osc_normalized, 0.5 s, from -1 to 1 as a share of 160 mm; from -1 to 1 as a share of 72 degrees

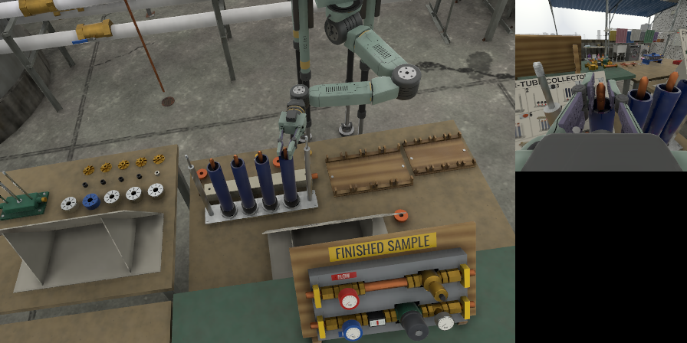R 768 -308 1003, 94 -34 0, -34 -94 0, 22. Base. Camera 1603 -343 2007, -61 -5 -79, 10 99 -13

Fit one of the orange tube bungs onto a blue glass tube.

[-0.185, 0.070, 0.081, 0.000, 0.000, 0.000, 0.60, 0.000, 0.000, 0.000]
